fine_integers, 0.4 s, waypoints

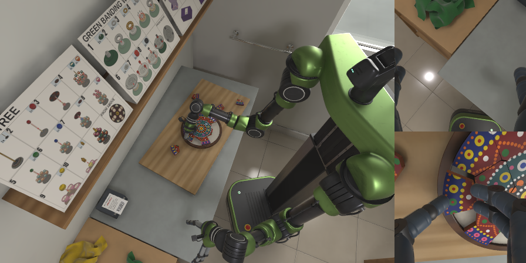R 505 -365 74, 1 -1 -100, -65 -76 0, 26, tips 0 -22 145, 12 20 146, -12 23 147. L 575 259 315, 57 4 -82, 7 -100 0, 126, tips 0 75 145, 12 -74 147, -12 -74 147. Base. Camera 579 374 1357, -8 -51 -86, -99 15 0
50494,-36538,7364,29431,-10923,128,2588,0,-2156,14462,1151,2025,14613,-1151,2259,14655,57536,25942,31549,-29748,-1094,-9317,12610,0,7515,14544,1151,-7406,14654,-1152,-7407,14654,0,0,0

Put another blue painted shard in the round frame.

50567,-36401,7297,29370,-11062,18,1104,0,-1534,14259,1152,1559,14508,-1151,1699,14519,57549,25932,31546,-29758,-1095,-9302,12610,0,7520,14542,1151,-7410,14652,-1152,-7410,14652,-4,-7,1
